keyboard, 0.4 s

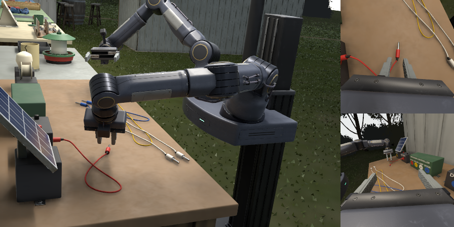R -262 314 1651, 2 7 -100, -100 8 -1, 110. L -146 443 1083, -2 82 58, 100 0 4, 30. Base. Camera 502, 3 30 95, 100 -9 0

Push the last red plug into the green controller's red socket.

L> f36 w26
